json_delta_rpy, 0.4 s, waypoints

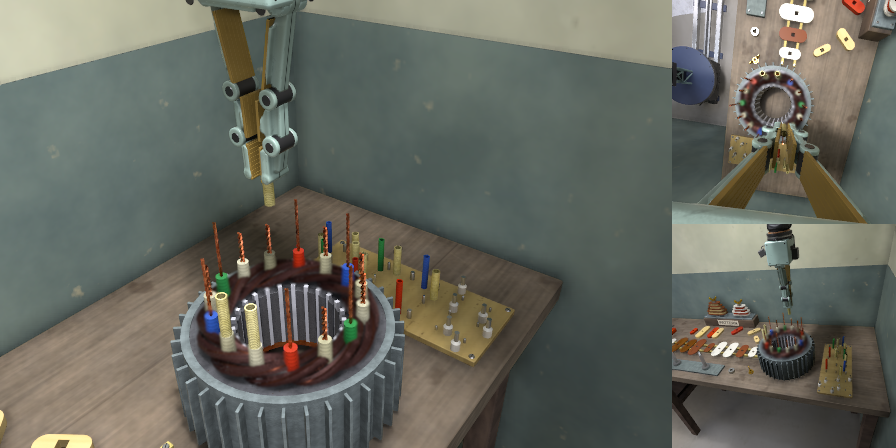R 875 -69 303, 0 -1 -100, 100 3 0, 11. Camera 467 335 565, 52 -67 -52, -79 -61 -1

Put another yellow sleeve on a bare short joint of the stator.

{"arm": {"position": {"x": 26.3, "y": 74.1, "z": -29.2}, "rotation": {"roll": 0.6, "pitch": -0.5, "yaw": 8.2}, "grip": 0.05}}
